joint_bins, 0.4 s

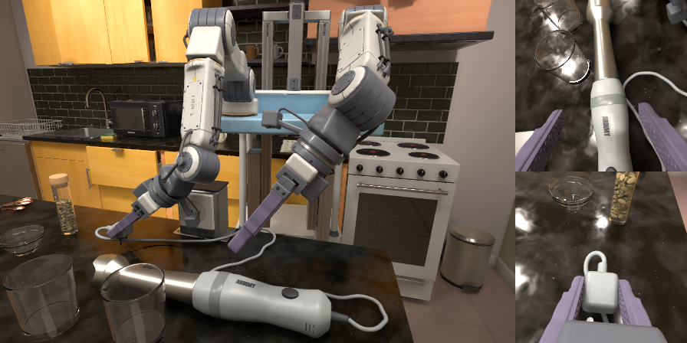R joints 0 65 89 -65 58 150, 725 -371 47, -10 -77 -63, -99 13 0, 35. L joints -11 66 56 46 53 61, 876 -73 134, 11 -60 -79, -96 15 -24, 80. Torso joints 905. Camera 1246 -22 344, -95 -10 -29, -10 99 0

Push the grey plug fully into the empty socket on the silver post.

132 110 134 153 105 59 80 128 128 128 128 128 128 255 128
